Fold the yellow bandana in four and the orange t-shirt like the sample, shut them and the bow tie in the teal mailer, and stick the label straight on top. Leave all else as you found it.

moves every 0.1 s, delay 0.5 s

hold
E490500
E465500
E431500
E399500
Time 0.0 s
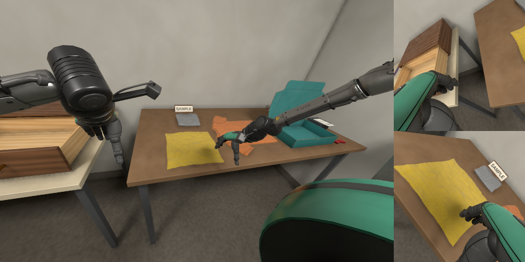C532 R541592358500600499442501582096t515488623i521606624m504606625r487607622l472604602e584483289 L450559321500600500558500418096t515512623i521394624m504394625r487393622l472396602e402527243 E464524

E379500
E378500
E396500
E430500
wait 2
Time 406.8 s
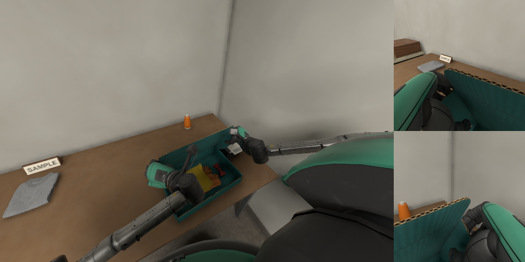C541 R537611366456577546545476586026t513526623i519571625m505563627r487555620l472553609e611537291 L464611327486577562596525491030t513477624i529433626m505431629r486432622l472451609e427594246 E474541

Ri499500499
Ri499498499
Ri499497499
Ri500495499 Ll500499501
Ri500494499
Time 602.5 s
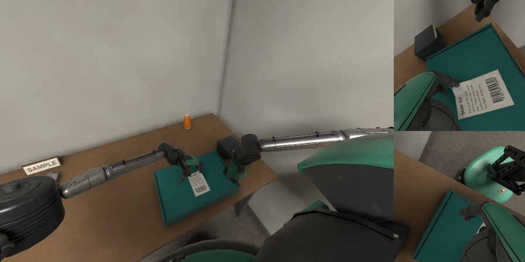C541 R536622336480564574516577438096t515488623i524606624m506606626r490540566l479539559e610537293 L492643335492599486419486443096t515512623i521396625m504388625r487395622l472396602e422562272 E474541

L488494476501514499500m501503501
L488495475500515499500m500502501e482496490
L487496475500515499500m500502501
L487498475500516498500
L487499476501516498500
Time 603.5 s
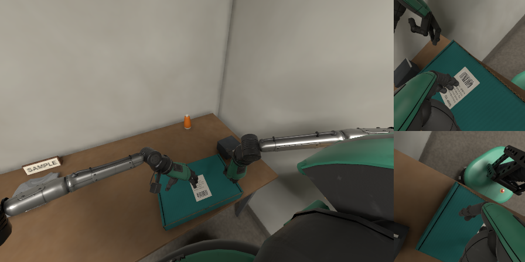C541 R536622336480564574516577438096t515488623i524606624m506606626r490540566l479539559e610537293 L482636316492599494401491486096t516512623i521394624m504393625r487393622l472396602e405560263 E474541

L488507479500514498500
L489507480500513498500e494500493
L489508481500512499500
L490508483500511499500
L491509484500510499500
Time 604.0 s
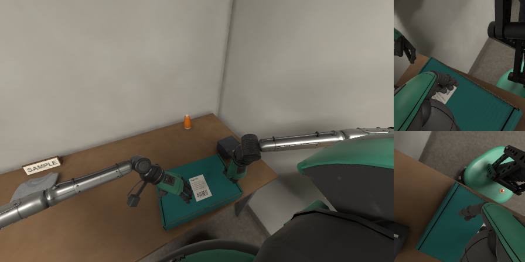C541 R536622336480564574516577438096t515488623i524606624m506606626r490540566l479539559e610537293 L476637305495600497401495512096t516512623i521394624m504394625r487393622l472396602e398561257 E474541

L491508486500509499500
L493507487500508499500
L494506489499507499500
hold
L499501498
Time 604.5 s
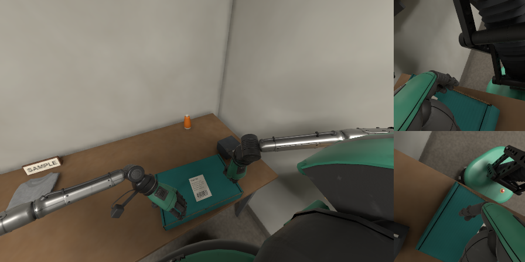C541 R536622336480564574516577438096t515488623i524606624m506606626r490540566l479539559e610537293 L470641295497600499406498534096t516512623i521394624m504394625r487393622l472396602e395562252 E474541

L500500500
hold
hold
hold
hold
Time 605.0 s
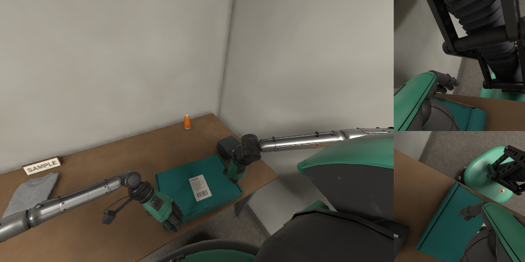C541 R536622336480564574516577438096t515488623i524606624m506606626r490540566l479539559e610537293 L467644289499600499411500546096t516512623i521394624m504394625r487393622l472396602e394564250 E474541

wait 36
R500499501 L504499500500499500500
R501499502 L508499500501498500500
R502498504 L512498499501496500500
R502498504500501500500 L514498499500495500500
R502497505 L517498499500495500500
R502497505 L518499500501494499500
R503497506499501500500 L519499500501493499500
R503497506 L521499500500493499500e505501506
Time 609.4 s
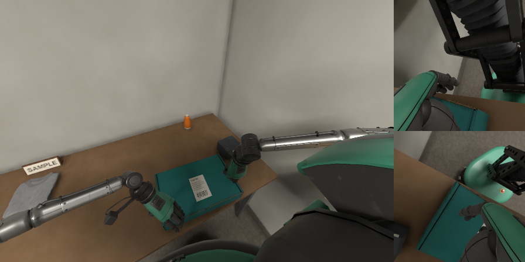C541 R536622336480564574516577438096t515488623i524606624m506606626r490540566l479539559e610537293 L469644289499600499410499544096t516512623i521394624m504394625r487393622l472396602e394564250 E474541

R503497506 L522499500500493500500
R503497506500501500500 L523499500501492500500
R503497507 L524499500501492500500
R503497507500501500500 L524500500501492499500
R503496507 L525500502500492499500
